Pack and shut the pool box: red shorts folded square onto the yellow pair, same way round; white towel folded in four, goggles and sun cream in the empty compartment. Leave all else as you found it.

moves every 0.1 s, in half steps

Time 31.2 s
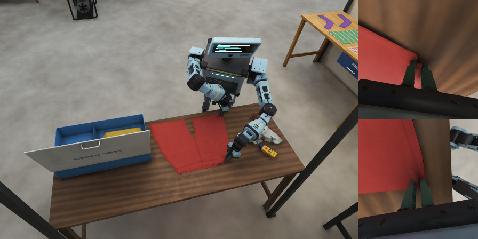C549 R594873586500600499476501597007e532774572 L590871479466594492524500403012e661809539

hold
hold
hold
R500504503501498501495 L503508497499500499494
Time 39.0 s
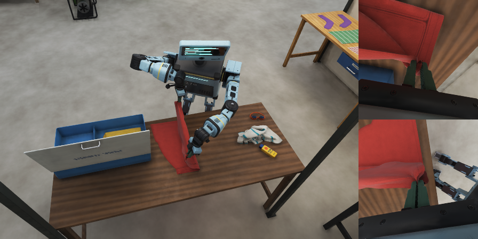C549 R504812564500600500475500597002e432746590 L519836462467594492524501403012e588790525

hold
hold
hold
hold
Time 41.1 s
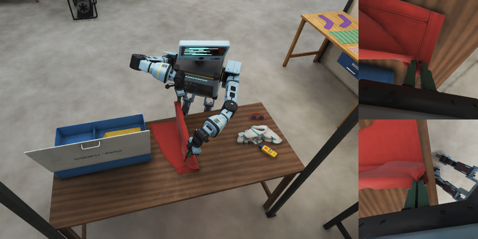C549 R504812564500600499475501597002e431747590 L518836462467594493524501403012e587790525

R483496498
R466494493
R459492492
R459492492
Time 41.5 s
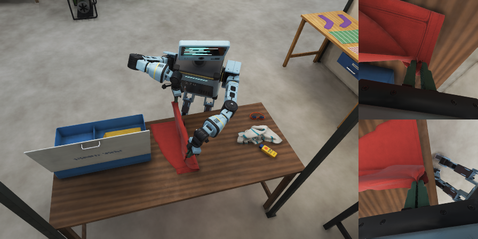C549 R497811562501600499475501597002e427748593 L518836462467594493524501403012e587790525

R460492490
R463494490
R474496495
hold
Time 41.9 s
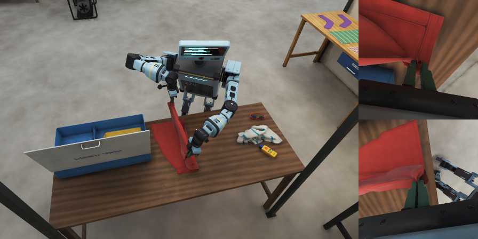C549 R491810560501600499475501597002e422751597 L518836462467594493524501403012e587790525

hold
hold
hold
R500496503 L503498497
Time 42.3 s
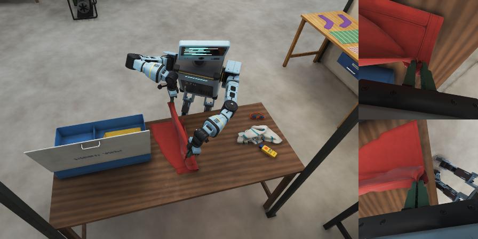C549 R491810560501600499475501597002e422751597 L518836462467594493524501403012e587790525

R503496503 L506498497 B501499500
R506498503 L508500497 B501498500
R507500504 L510500498 B502496500
R509498505 L511500500 B503495500
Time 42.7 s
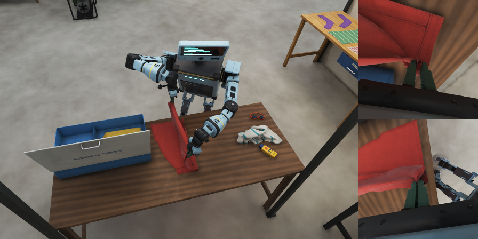C549 R491810560501600499475501597002e422750596 L518836462466594493524501403012e587790524

R510498507 L514498499 B503495500
R514498505e511486497 L516500501 B503494500
R516498506e514488494 L520500502 B504493500
R517498508 L523500502 B505492500
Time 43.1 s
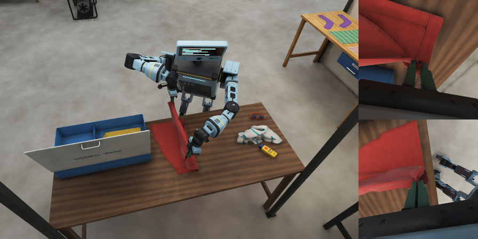C549 R491810560500600499475501597002e421748594 L519836463466594493524501403012e589790523

R519500506 L521500501 B505491500
R521500506 L524500500 B506490500
R524498509 L527498503 B506489500
R526498510 L527498503 B507489500
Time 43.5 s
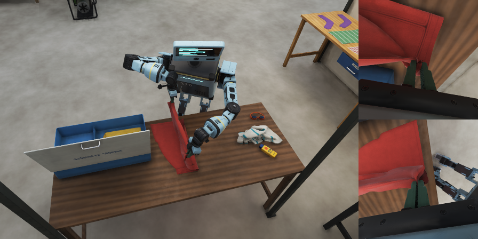C549 R491810560500600499475501597002e419747590 L518836462467594493524501403012e591791521

R526498510 L528500504 B507488500
R529498510 L530498503 B507487500
R529498510 L531498504 B507487500
R530498512 L533498506 B508487500
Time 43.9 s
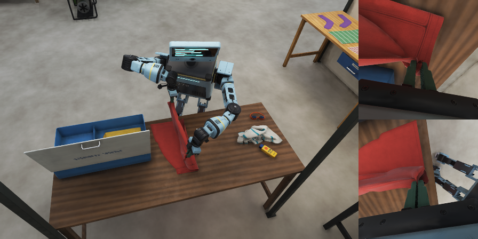C549 R491810561500600499475501597002e418746585 L518836463467594493524501403012e592791520

R532498510e526484489 L534500504 B508486500
R533498509 L534500504 B508486500
R532498510 L534498504 B508486500
R533498511 L536498506 B509485500
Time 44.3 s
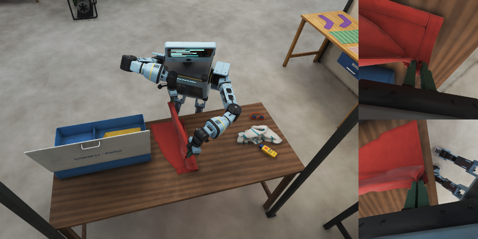C549 R491810560500600499475501597002e417743581 L518836463467594493524501403012e593792519

R533500511 L536500506 B509485500
R532500510 L534500504 B509485500
R532498510 L536498506 B508485500
R533496511 L536498506 B508485500
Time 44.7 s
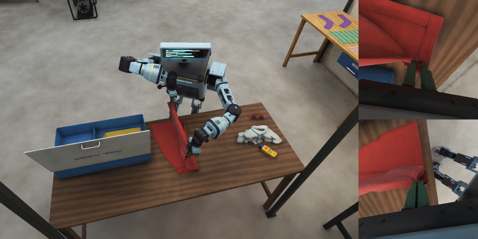C549 R490810560500600499475501597002e416742576 L518836463467594493524501403012e593793519

R533498511 L534498507 B508486500
R533498511 L534498504 B508486500
R532498510 L534498504 B508486500
R529498510e530488495 L531498504 B508486500
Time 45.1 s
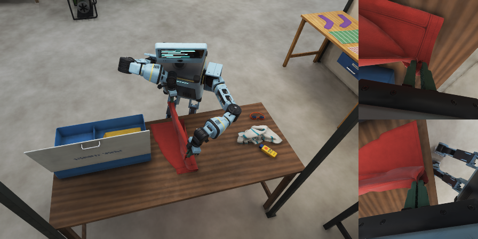C549 R490810561500600499475501597002e415740572 L518836463467594493524501403012e592793519

R529498510 L531498504 B508487500
R529498510 L530498503 B507488500
R527498509 L530500503 B507488500
R527498509 L528500504 B507489500
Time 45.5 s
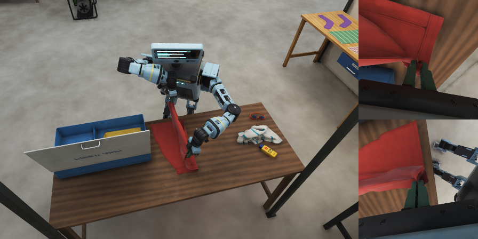C549 R490810561500600499475501597002e415739569 L518836463467594493524501403012e592793520

R524498509 L526498505 B506490500
R522498509 L524498503 B505490500
R520498508 L523498502 B505491500
R517498508 L520498502 B505492500
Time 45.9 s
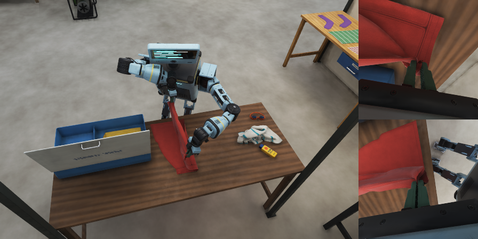C549 R490810561500600499475501597002e415738566 L518836463467594493524501403012e591793520

R516500506 L518500501 B504493500
R514500505 L516500501 B504494500
R512498505 L513498501 B503495500
R509498505 L511498500 B502495500
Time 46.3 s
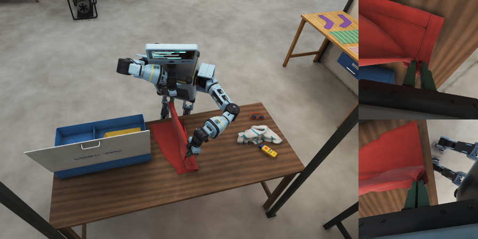C549 R490810560500600499475501597002e415738565 L518836463467594493524501403012e591793521

R507498504 L510498498 B502496500
R504498504 L507496498
R503498503
hold
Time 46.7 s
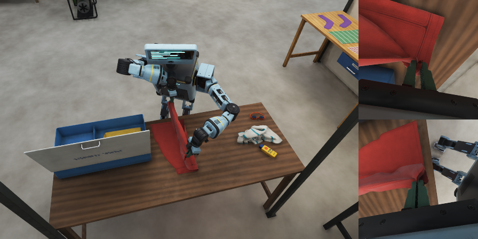C549 R490810560500600499475501597002e415738564 L518836463467594493524501403012e590793521

hold
hold
hold
hold
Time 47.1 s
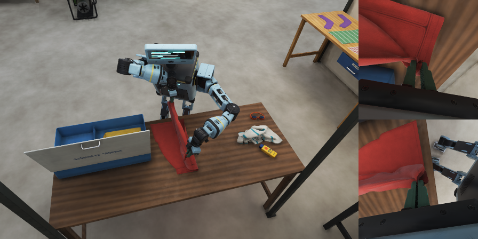C549 R490810561500600499475501597002e415738564 L518836463467594493524501403012e590793521

hold
R500500500500500500500 L500500500500500500500
hold
R492504500 L500502497500500497500
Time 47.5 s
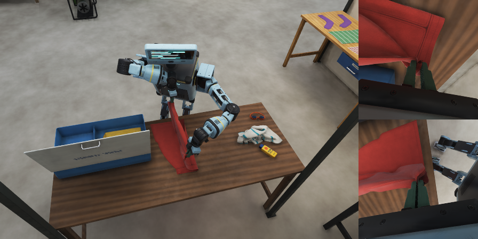C549 R490810560500600499475501597002e415738564 L518836463467594494524502403012e590793521

R476514497 L500506494501500490500
R462522494 L500510494502500486500
R457526493 L497512494502500483500
R457528493 L498512493502500483500
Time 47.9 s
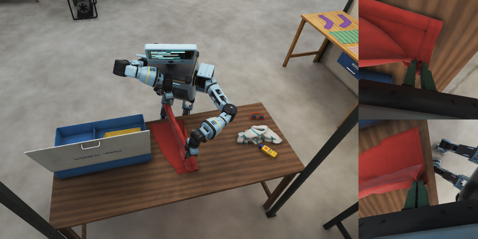C549 R483815559501600499475501597002e409741564 L517839463477597496524502403012e586793519

R462530494 L500514494501500484500
R463530496 L500514494501500484500
R466532496 L500516492502500483500
R466532496 L500516492502500483500
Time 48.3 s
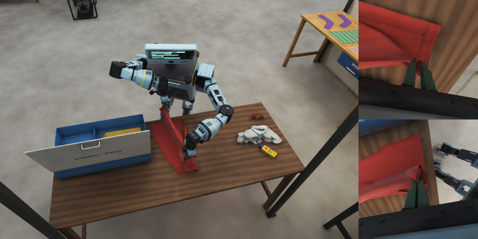C549 R476822557501600499475501597002e402745564 L517842462488599499524502403012e580792516

R467534497503502503500e479510502 L498516493502500483500
R472534498 L500516494501500482500
R473536500 L500518494499500483500
R473538500501500501500 L500520494501500484500
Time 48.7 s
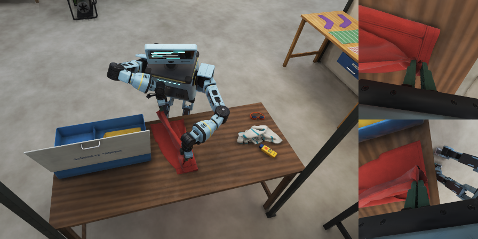C549 R470830555500600499476501597002e398748564 L516846462499600501524501403012e573792514

R473540500 L498520493502500483500
R475542501 L498520493503500481500
R476542500 L498520493502500483500
R477544501 L500524494501500482500
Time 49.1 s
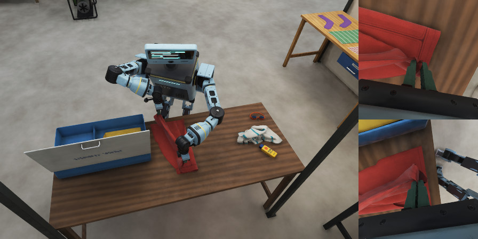C549 R465838554500600499475501597002e394753563 L514851461511599504524501403012e565793512

R479544502e491522495 L501526493501500482500
R479546502e494520495 L498524493502500483500
R482548502e495520493 L498524493502502483500
R486540503 L500520494499502486500
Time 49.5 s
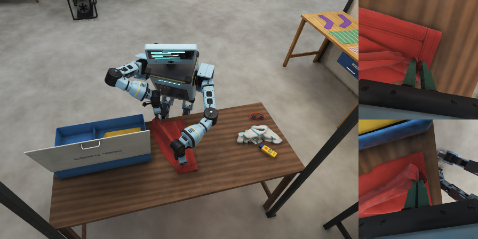C549 R462848554501600499475501597002e393758562 L513857461523597507524501403012e555795512

R490520505 L503510494
R495506506
L505498494499500499500
hold
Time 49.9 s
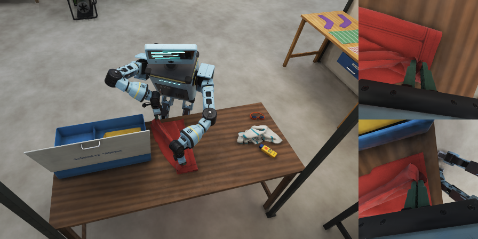C549 R461850553501600499475501597002e393759561 L513857461524597507525501403012e553796512

hold
R512482508507500495500 L514488497498500496500
R526462510511500491500 L523476499498500493500
R532454513511502491500 L525470499500502492500
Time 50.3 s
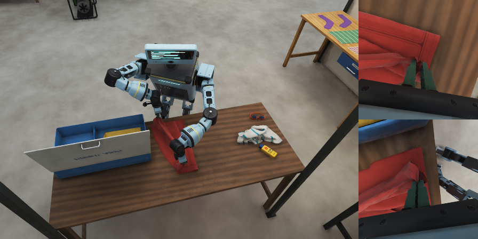C549 R465845554505600503475499597002e392759562 L515854461527596507525500403012e555795512

R533456511511502491500 L524472500501502493500
R533458511512500490500 L524474500501500493500
R533456511512500490500 L526472502500500492500
R536456511512500490500 L526472502500500492500
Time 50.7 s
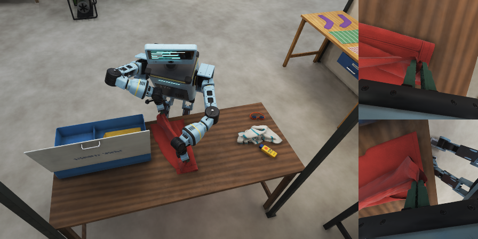C549 R473835556513599510475494597002e392758562 L520849462532594508524500403012e557792511

R537458513512500490500 L524472503501500493500
R537458513512500490500e511494497 L524474500501500493500
R537458513512500490500 L524472500501502493500e514474502
R539458511512500490500 L524472503500502494500e516466501
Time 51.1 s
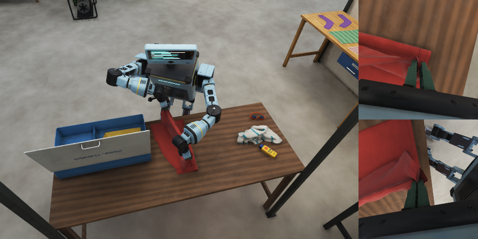C549 R481827558521596517475488596002e395757561 L524844464536593509524500403008e560788511

R537458513511500488500 L524472503500500494500e513464501
R540458513512500487500 L526472502501500493500e509464502
R540458513514500488500 L526474502501500493500e510468504
R542458514512500490500 L526472502500500494500e511468502
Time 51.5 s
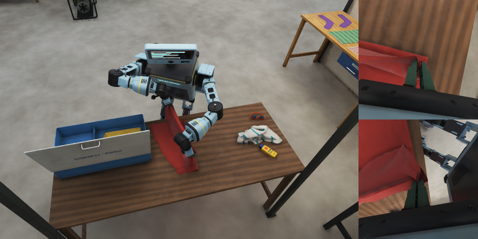C549 R490818560530592525473483595002e397757560 L529838465540591511525500403008e562781512

R542460514511500488500 L524474503500500494500e513474504
R544462514511500488500 L524474503500502494500e510470504
R544464514511500488500 L527476503500502494500e512466505
R547468514512500487500 L527478503500500494500e510472504
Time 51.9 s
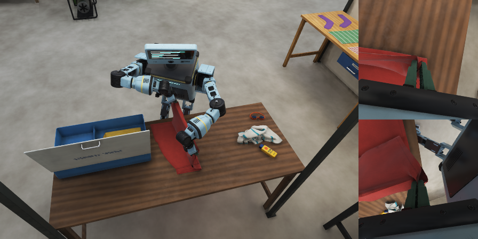C549 R499810562538587531472479594002e402758558 L534833466544589511524500403008e565775513

R547470514512498487500 L527480503501500496500e512474505
R550474514514498488500 L528482504501500496500e514478505
R552474515515500487500 L528482504e520482508
R553476516514500485500 L530484506500500497500e519484506
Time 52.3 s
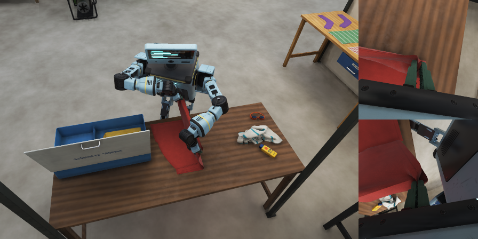C549 R510805565545580539469473591002e408761555 L540830467546588512525500403008e568770514

R554478515512500484500 L530486506500500497500e523488508
R554480515514500485500 L531488507500500497500
R553480513512500487500 L530486503500500497500
R534490510508500491500 L519494503
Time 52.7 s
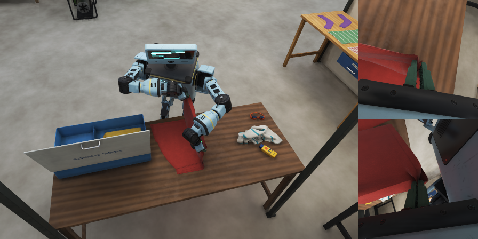C549 R521801567553572545466469589002e414765552 L546828469548587513525500403008e573768516

L507496501
hold
hold
R500498503
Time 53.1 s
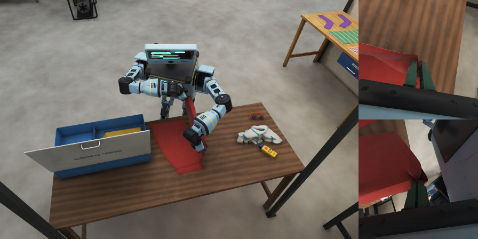C549 R522801567554571545466469589002e415766551 L547828469548587513525500403008e574768516

hold
hold
hold
hold
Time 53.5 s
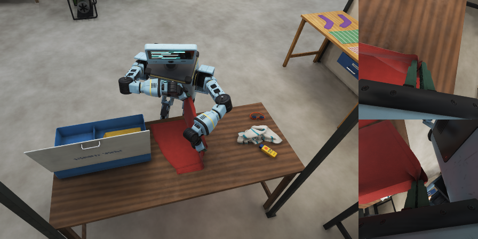C549 R522801567554571545466469589002e415766551 L547828469548587513525501403008e574768516

hold
hold
hold
hold
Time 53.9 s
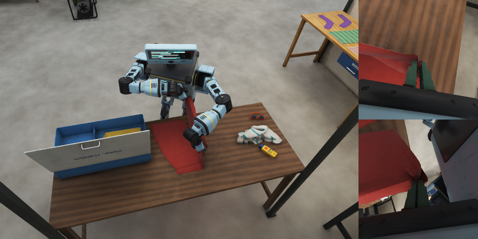C549 R522801567554571545466469589002e415766551 L547828469548587513525501403008e574768516

hold
hold
hold
hold
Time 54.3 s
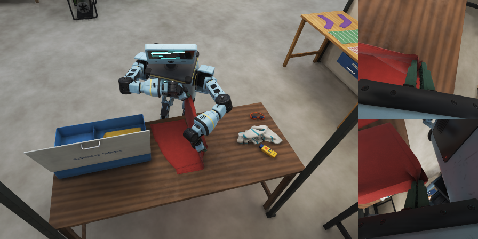C549 R522801567554571545466469589002e415766551 L547828469548587513525501403008e574768516

hold
hold
hold
hold
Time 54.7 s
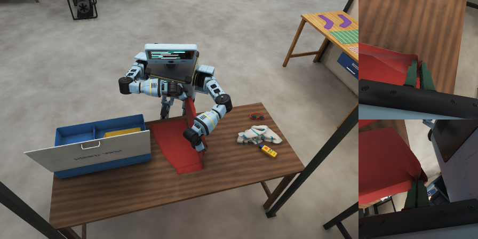C549 R522801567554571545466469589002e415766551 L547828469548587513525501403008e574768516

hold
hold
hold
hold
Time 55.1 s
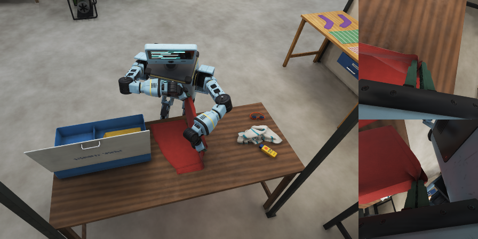C549 R522801567554571545466469589002e415766551 L547828469548587513525501403008e574768516

hold
hold
hold
R496518502 L497512497
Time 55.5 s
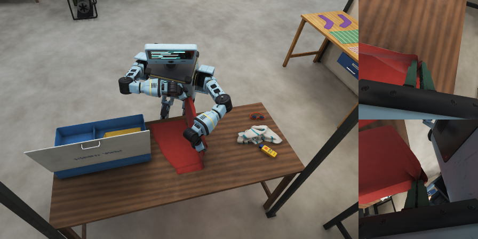C549 R522801567554571545466469589002e415766551 L547828469548587513525500403008e574768516

R490536502497500503500 L497526497
R487544502 L496530496
R486540501497500503500 L493528496
R483540501496500504500 L491528498
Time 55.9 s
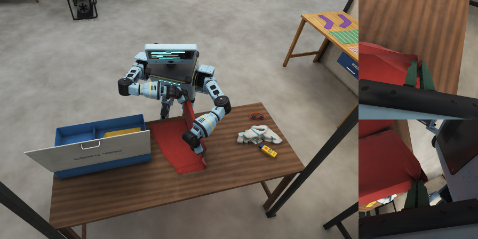C549 R519810567552574543467471590002e413769551 L545834469548587513525500403008e572771515

R480536498494500503500 L491528498
R477534498492502503500 L490526496
R473532497492502503500 L486524495499502499500
R469530496492502503500e473494508 L483522495
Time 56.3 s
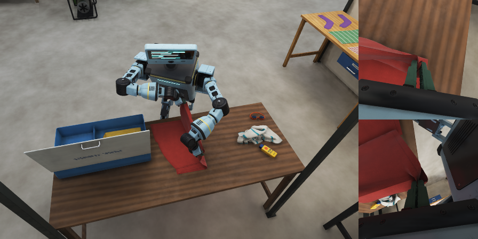C549 R514817566551577538469476592002e409769552 L543840468549586512524500403008e570774514

R466530496492502503500e472492510 L481522494
R464530494490502502500e471492511 L480520492
R464528494490500502500 L477520492
R464528494492502503500 L477520492501500499500
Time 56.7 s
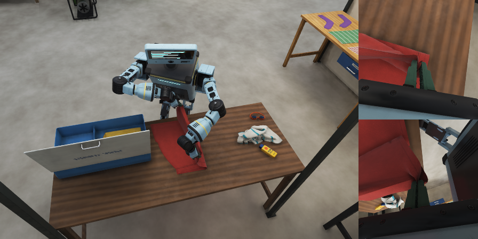C549 R507824564551580531471482594002e403768554 L538844467549586512524500403008e564777513

R466530496492502503500 L476518494
R467530497489502503500 L476518494
R469530496489502503500 L479518494499502499500
R469528496490502502500 L479520494
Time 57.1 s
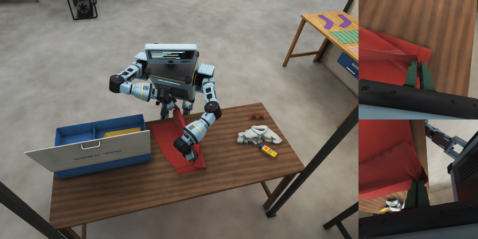C549 R500830563550583524473489596002e398767556 L533848466550586513524500403008e558780512

R467530494490502502500 L479520494499500499500
R466530496490502502500 L477518492
R469530496490504502500 L477518492
R469530496489504503500 L477516492500500497500
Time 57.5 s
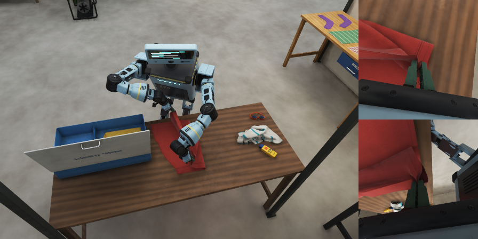C549 R493837562549586516475497597002e393768559 L528852464551585513525500403008e552784511

R470528497489502503500e484486512 L479514494
R480516498 L487510496
L497504497500502500500
hold
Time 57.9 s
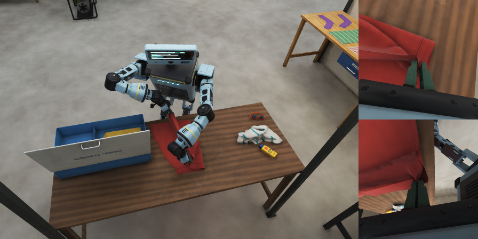C549 R490840561549587512476500597002e390766560 L525854464551585513524500403008e547786511

hold
hold
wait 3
R487508499500500503500 L500500500
R474518495499500504500 L499502499
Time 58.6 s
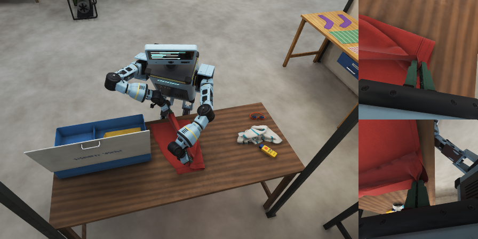C549 R489841561548587512476500597002e390766561 L525854464551585513524500403008e547787511

R469520496499500504500 L497504497
R469520496500500506500 L497502497
R472522496499500507500 L497502497
R472522496499500507500 L497504497
